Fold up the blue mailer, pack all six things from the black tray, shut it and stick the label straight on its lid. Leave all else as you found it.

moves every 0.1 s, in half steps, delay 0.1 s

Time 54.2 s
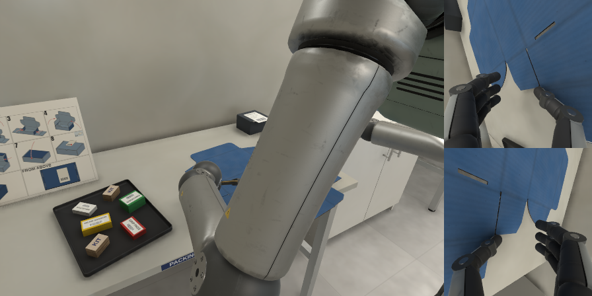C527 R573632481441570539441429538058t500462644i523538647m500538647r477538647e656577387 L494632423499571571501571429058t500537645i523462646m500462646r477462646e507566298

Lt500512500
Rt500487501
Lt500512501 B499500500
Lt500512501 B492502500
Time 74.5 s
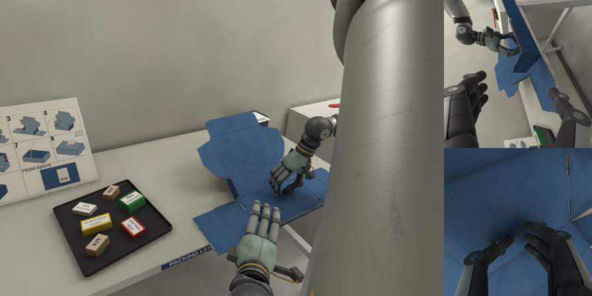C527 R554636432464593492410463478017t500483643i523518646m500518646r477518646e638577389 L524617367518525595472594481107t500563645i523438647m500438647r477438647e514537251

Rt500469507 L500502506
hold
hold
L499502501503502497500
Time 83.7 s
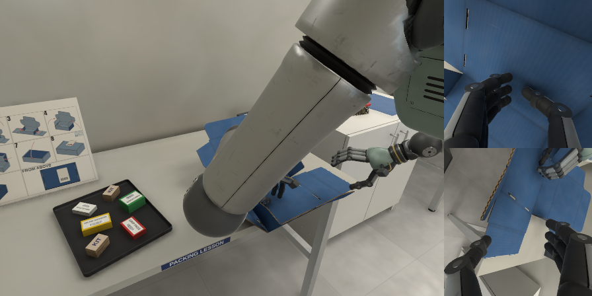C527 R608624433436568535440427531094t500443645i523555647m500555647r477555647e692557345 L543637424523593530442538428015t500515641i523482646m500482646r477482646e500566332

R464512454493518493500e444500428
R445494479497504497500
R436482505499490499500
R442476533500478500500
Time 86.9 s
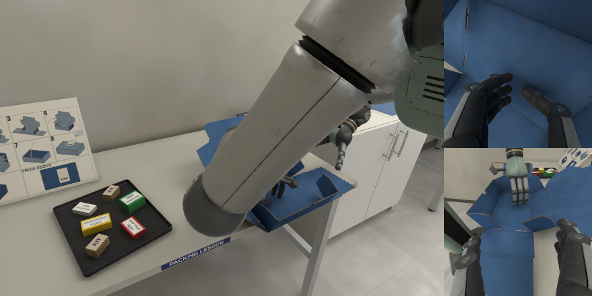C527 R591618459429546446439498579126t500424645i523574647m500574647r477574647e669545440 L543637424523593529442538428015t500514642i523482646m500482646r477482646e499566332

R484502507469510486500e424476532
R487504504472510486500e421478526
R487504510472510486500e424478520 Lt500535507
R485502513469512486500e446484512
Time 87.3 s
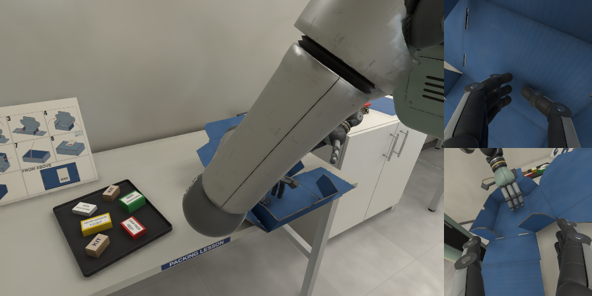C527 R588618461428539442448525582126t500424645i523574647m500574647r477574647e651539448 L543637424523593529442538428015t500514642i523482646m500482646r477482646e499566332

R483502511462512485500e462494504
R484504510455514483500e460508495
R482504513448518479500
R482504510455516480500
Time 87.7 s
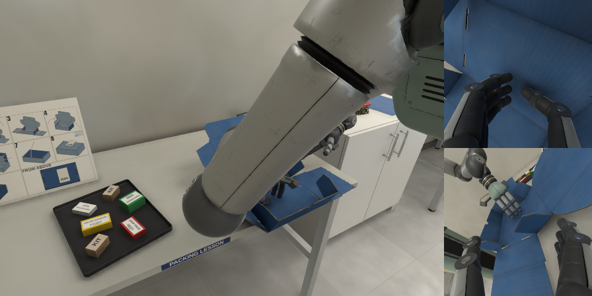C527 R585619465427530439461555573126t500424645i523574647m500574647r477574647e640538450 L543637424523593530442538428015t500514642i523482646m500482646r477482646e499566332

R489502503477508492500
Lt500536507
R500500500499502499500
hold
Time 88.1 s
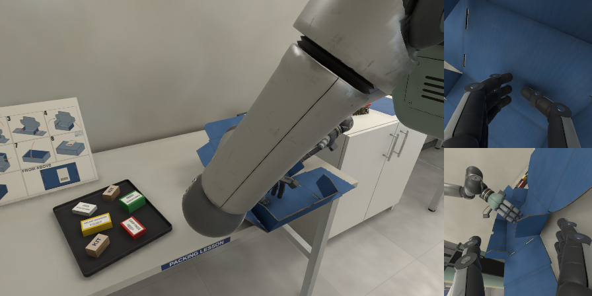C527 R583619466425524438468569565126t500424645i523574647m500574647r477574647e635541446 L543637424523593530442538428015t500514642i523482646m500482646r477482646e500566332

R499500499
hold
Rt500499499i500501499m500501499r500501499
Rt500492495i500508496m500508496r500508496
Rt500483488i500518490m500518490r500518490 Lt500537507
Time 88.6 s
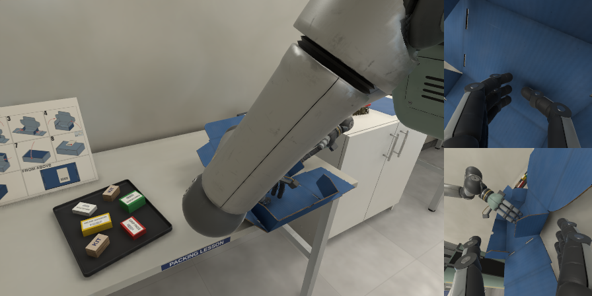C527 R583619466425525439469569565126t500424645i523575646m500575646r477575646e635541446 L543637424523593530442538428015t500514642i523482646m500482646r477482646e499566332

Rt500476483i500523486m500523486r500523486
Rt500479483i500521485m500521485r500521485
hold
hold
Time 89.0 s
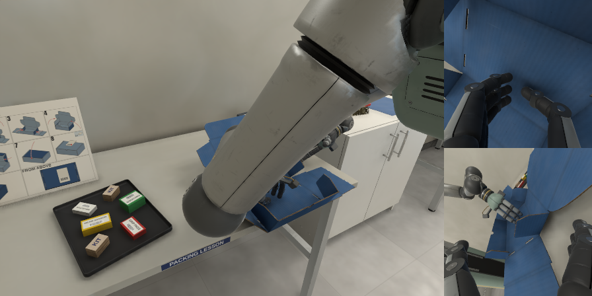C527 R583619466425525439469569565126t500403630i523598632m500598632r477598632e635541446 L543637424523593530442538428015t500514642i523482646m500482646r477482646e499566332

hold
hold
R469500478501484501500 Lt500538506
R439502456503470503500
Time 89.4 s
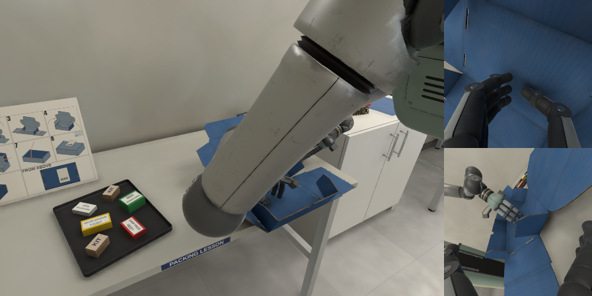C527 R582619465426525438468569565126t500398625i523601629m500602629r477601629e633541446 L543637424523593530442538428015t500515642i523482646m500482646r477482646e499566332

R430500451503478500500
R442500459503490500500
R469504466510492507500
R494508469517490514500e503498503 Lt500537507
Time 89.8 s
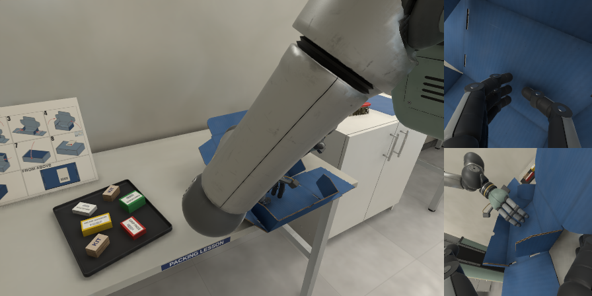C527 R570619457435525428459567561126t500398625i523601629m500602629r477601629e627540445 L543637424524593530442538428016t500515642i523482646m500482646r477482646e500566332

R511510472523488520500i500502499
R521514473527486521500 Lt500536507
R525518474528484522500i500501499
R527520476528484522500
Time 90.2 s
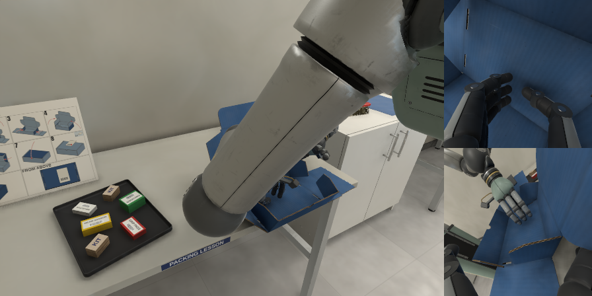C527 R573622450437529428444548568126t500398625i523604627m500602629r477601629e633540447 L543637424523593530442538428016t500516642i523482646m500482646r477482646e500567332

R525522480526486525500
R524526484521488527500i500499500 Lt500535507
R521530487521490530500
R518528490521490530500
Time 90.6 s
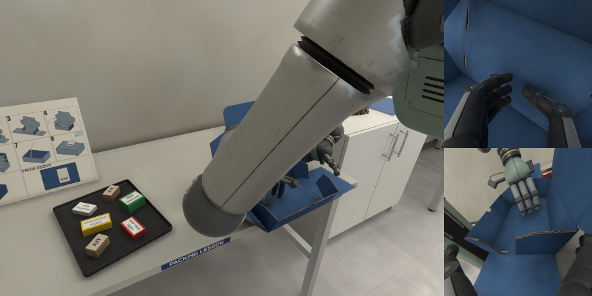C527 R579628446439530427430522568126t500398625i523601630m500602629r477601629e639542447 L543637424523593530442538428016t500516642i523482646m500482646r477482646e500567332

R520532489520490528500i500503498
R515530487520492528500
R508524483514502523500i500503498
R498516479510514516500 Lt500534507
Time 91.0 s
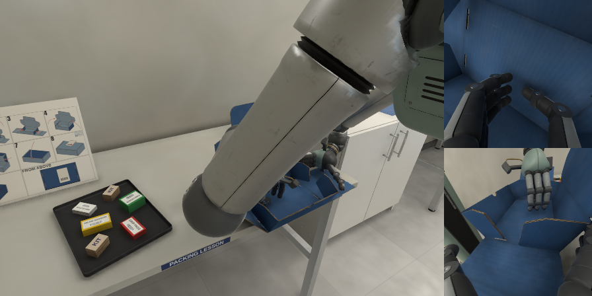C527 R582634444437528428424496565126t500398625i523604627m500602629r477601629e641546443 L543637424523593530442538428016t500515642i523482646m500482646r477482646e500567332

R489510475507524510500
R483502475504528507500i500498502
R480498480500528506500i500497503
R479494485494526506500i500496503
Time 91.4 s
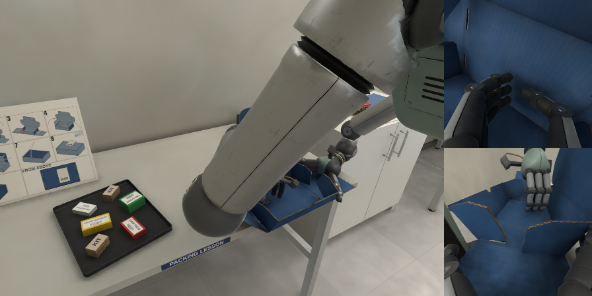C527 R580636439425525439435487575126t500398625i523606626m500602629r477601629e654549440 L543637424523593530442538428016t500515642i523482646m500482646r477482646e499566332

R480490489490520504500i500495504
R483486492484514502500i500495504 Lt500533507
R486484494479508502500i500496503
R489486497475502500500i500498501m500498501r500498501
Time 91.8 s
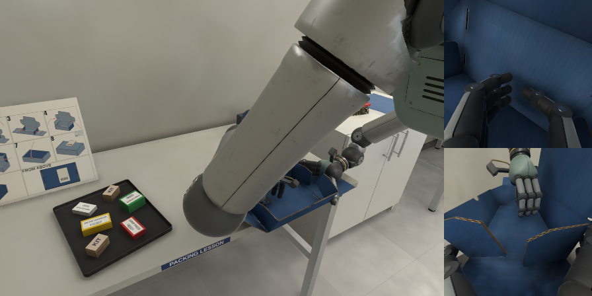C527 R576635438415519450448492585126t500398625i523603628m500602629r477601629e663554434 L543637424523593530442538428016t500515642i523482646m500482646r477482646e500566332

R489496500475502497500i500500501m500494504r500494504
R489508500479506496500i500501499
R491508497486504497500i500499501m500501500r500501500
Rt500507505i500493505m500499501r500498501 Lt500532507
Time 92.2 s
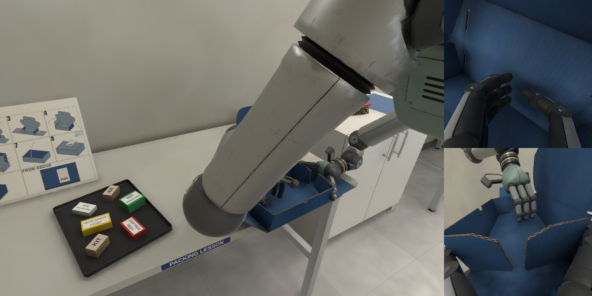C527 R575634438414511451451506587126t500397625i523603628m500598631r477597632e658556433 L543637424523593530442538428016t500515642i523482646m500482646r477482646e500566332

Rt500511509i500491507m500495504r500496503
Rt500506506i500494505m500496503r500497502
R496504496t500501501i500497502m500499500r500500501 Lt500532508
hold
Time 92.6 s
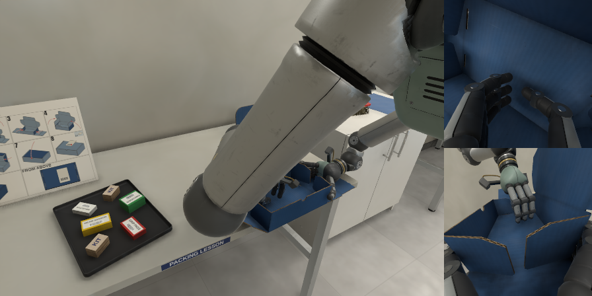C527 R575634438413510451452507587126t500402628i523599631m500597633r477596633e657556433 L543637424523593530442538428016t500515642i523482646m500482646r477482646e500566332

Rt500501501i500496502m500498501r500498501
Rt500501501i500497502
hold
Rt500502502
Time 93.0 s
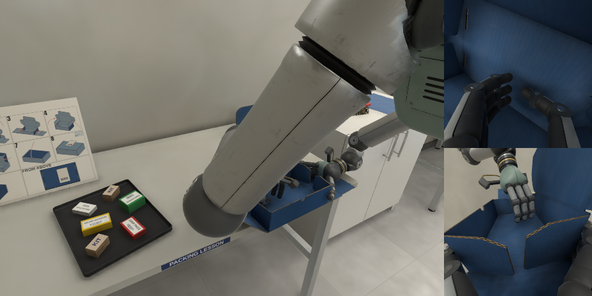C527 R575634438413510451452506587126t500400627i523598631m500596632r477596633e657556433 L543637424523593530442538428015t500514642i523482646m500482646r477482646e499566332

Rm500498501 L497528489t500534507i500499500m500499500r500499500
R497506494r500498501 L494502486t500539506i500495500m500496500r500496500
R497508494 L487464482t500544504i500492500m500492500r500492500
R497508494t500503502 L477436475507502499500t500545500i500490500m500490500r500490500
Ri500497502m500499501 L469418472520506494500t500530495i500489500m500488500r500488500
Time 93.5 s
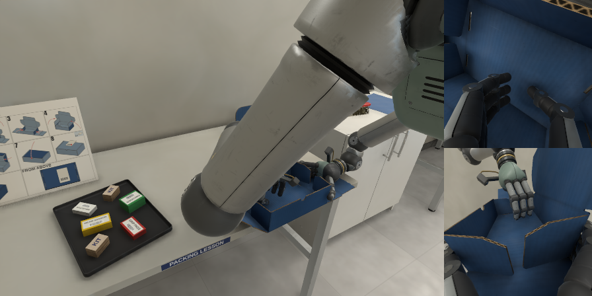C527 R575634438413510451452505587126t500400627i523598631m500595633r477594634e657556433 L542631422523593529442537428048t500543648i523477646m500477646r477477646e496565329

Rt500505504 L463414463528510491500t500497498i500488500m500488500r500488500
R499506490 L457412458535512490500t500486499i500488500m500488500r500488500
Rm500498501r500499501 L454414455540512491500t500487500i500488500m500488500r500488500
L454414455542512491500t500496500i500488500m500488500r500488500
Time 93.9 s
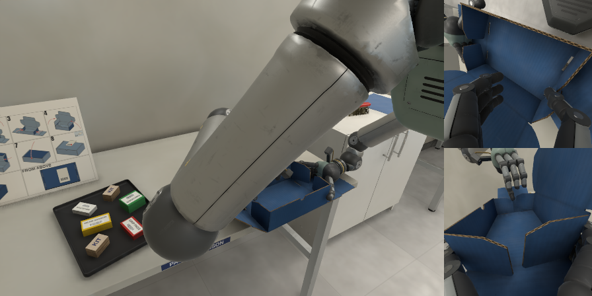C527 R574634438413511452452505588126t500401628i523598632m500595633r477594634e657556433 L533613414531583547440555442069t500550645i523463647m500463647r477463647e485556307

Rr500498501 L450424454540508488500
L445438454537504486500
Rr500497502 L436456451534500480500
L432472449530494476500
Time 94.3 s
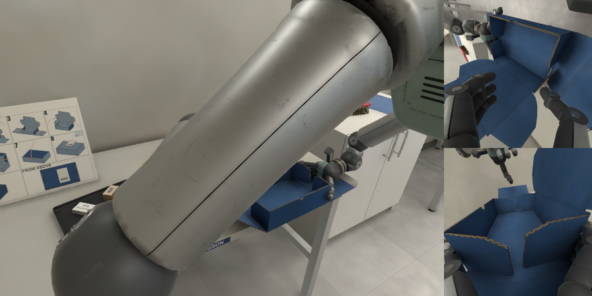C527 R574634438413511452452505587126t500401628i523598632m500594633r477594634e657556433 L522597405540564566444574463077t500548645i523454647m500454647r477454647e479539282

Rt500503502 L429482449528490474500
L429486449528488474500
L430502457525492474500
Rt500502502 L430520462521494473500
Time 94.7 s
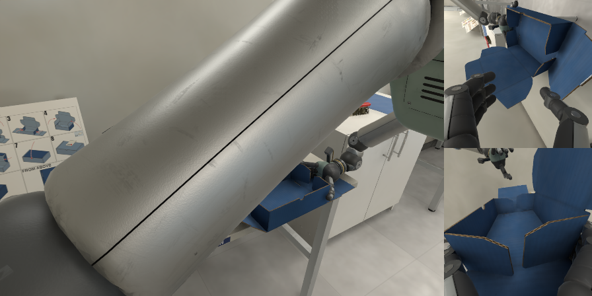C527 R574634438413511452452505588126t500402628i523597632m500594633r477594634e657556433 L506594394545541579462589475077t500548645i523453647m500453647r477453647e481528269

Rr500497502 L440536472518496473500
L456550482517498474500
L486556503517494477500
L520556523514490483500
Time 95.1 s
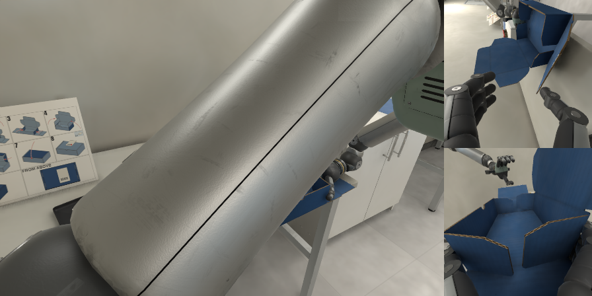C527 R574634438413511452452505588126t500401628i523597632m500594634r477594634e657556433 L495603390548521585480597487077t500548645i523453647m500453647r477453647e486539272

L541540532511490486500
L548518534510494484500
L548500531508498486500
L548486531507500487500
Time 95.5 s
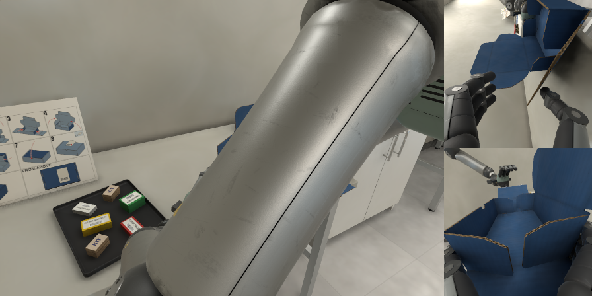C527 R574634438413511452452505588126t500401628i523597632m500594634r477593634e657556433 L503609397545507589493600496077t500548645i523453647m500453647r477453647e494551277

L548482531507500487500
L551486531510502484500
L550496529513506482500
L545506528513508482500t500501500
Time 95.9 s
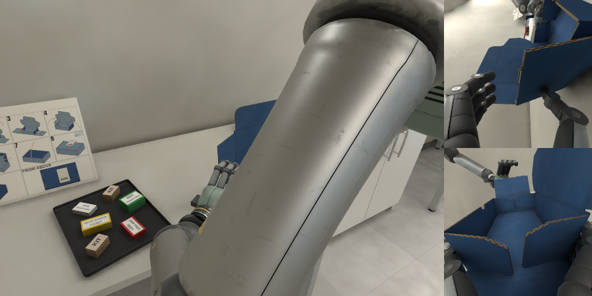C527 R574634438413511452452505588126t500401628i523597632m500594634r477593634e657556433 L513606403546498589503600501077t500548645i523453647m500453647r477453647e498556280

L531522520511508483500
L518540510508508486500
L510552504504508493500
L511560503500508500500t500510500
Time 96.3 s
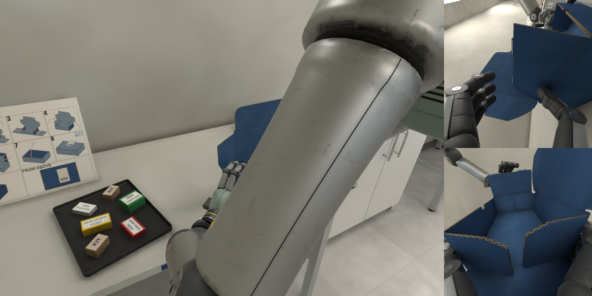C527 R574634438413511452452505588126t500401628i523597632m500594634r477594634e657556433 L519612407550483585516598510067t500538644i523453647m500453647r477453647e500563293

Rm500498501r500496502 L513546501497506503500t500517501
Rt500505504i500497502m500499501r500499501 L511516503499502501500t500517500
Lt500517500
Lt500518500
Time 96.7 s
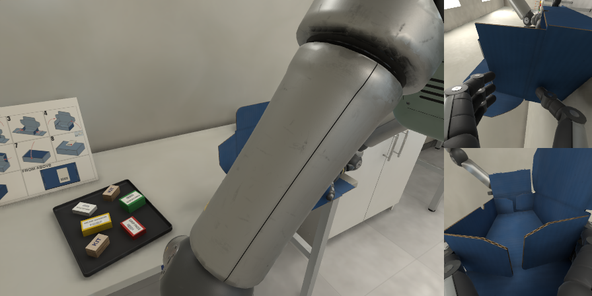C527 R574634439413511451452505587126t500400627i523597632m500594634r477593634e657556433 L519619406553485584514599509070t500541644i523453647m500453647r477453647e498564298

Lt500519500
Lt500515500i500503500m500503500r500503500
L514504506496502504500
L516506507490502513500t500513499i500502500m500502500r500502500
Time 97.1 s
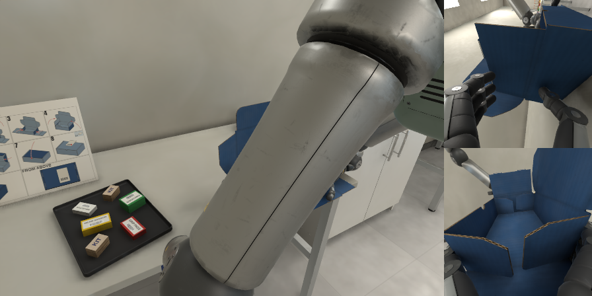C527 R575634439413511451452505587126t500401628i523597632m500595633r477594634e657556433 L519619406553485584513599509075t500546645i523454647m500454647r477454647e498564297

Ri500498502m500497502r500498502 L517506508489504517500
L516506507489504517500t500509500i500501500m500501500r500501500
L513506507489502517500t500497500i500505500m500505500r500505500
Rt500504503i500496502 L511504506490502516500t500493501
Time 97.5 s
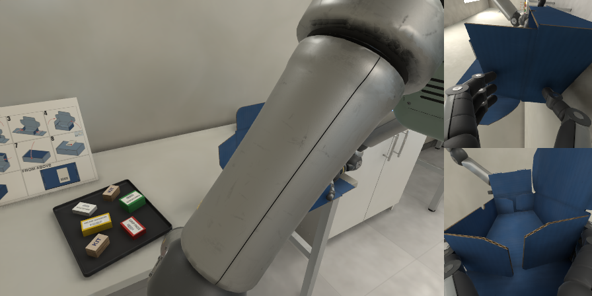C527 R575634439413511451452505587126t500401628i523598631m500594634r477594634e657556433 L521620408556500583500600500080t500553644i523455647m500455647r477455647e496561294

Rm500498501 L511502506489502517500t500492500
Rt500503503r500497501 L510500504489500517500t500493500
Ri500499501 L510500504492500517500t500493500
R499506490 L509502506492500517500i500505500m500502500r500502500
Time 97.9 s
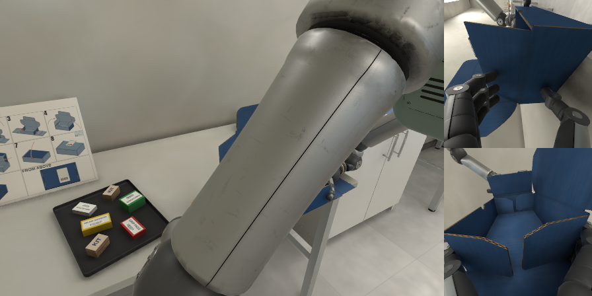C527 R575634439413511451452505587126t500400627i523596633m500593634r477593634e657556433 L522621409555515582486599491071t500548645i523456647m500460647r477460647e493558291

L507500504489500517500t500494500m500503500r500503500
Rm500499501 L507500504490500518500t500494500
L507500504489500520500
L507502504489500520500t500495500i500505500m500502500r500502500
